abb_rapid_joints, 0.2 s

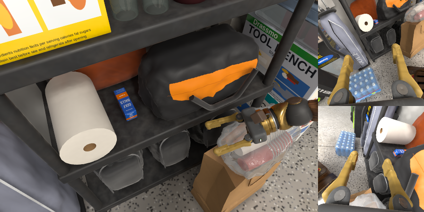R joints 86 123 60 113 -1 -30 61, 299 -496 165, 83 40 -38, 45 -89 4, 66. L joints 96 51 28 122 86 -42 -27, 375 114 130, 43 -88 -18, -90 -42 -9, 100. Torso joints 195. Camera 320 -163 696, 24 -58 -78, -94 -33 -4
T_ROB_R: MoveAbsJ [86.2,122.8,59.6,113.3,-1.5,-30.4,61.2], vmax, fine, tool0;
T_ROB_R: g_MoveTo 66.0;
T_ROB_L: MoveAbsJ [95.5,51.1,28.0,121.9,86.2,-42.4,-27.5], vmax, fine, tool0;
T_ROB_L: g_MoveTo 100.0;
Set_torso [194.8];

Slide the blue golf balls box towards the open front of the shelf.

T_ROB_R: MoveAbsJ [87.1,115.6,59.4,115.9,3.0,-12.0,66.6], vmax, fine, tool0;
T_ROB_L: MoveAbsJ [95.5,51.1,28.0,121.9,86.1,-42.4,-27.4], vmax, fine, tool0;
